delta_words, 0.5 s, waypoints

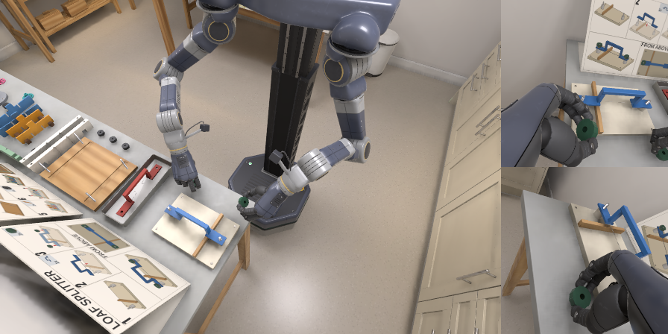R -198 812 464, -1 100 0, 34 0 -94, 23, tips 15 27 124, 24 65 126, 6 65 125, -10 40 61, -21 40 55. L -15 705 337, -66 67 35, 32 -17 93, 22, tips 15 -29 124, 23 -65 125, 5 -66 125, -10 -43 56, -22 -42 51. Base. Camera 847, 0 84 55, 100 -1 0

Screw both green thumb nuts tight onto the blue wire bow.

R left 1 up 23 close 15t502519495i498488497m500492497r500501496l500501496 L right 0 close 15t501475491i498513496m500513495r500501500l500500500 B500500500
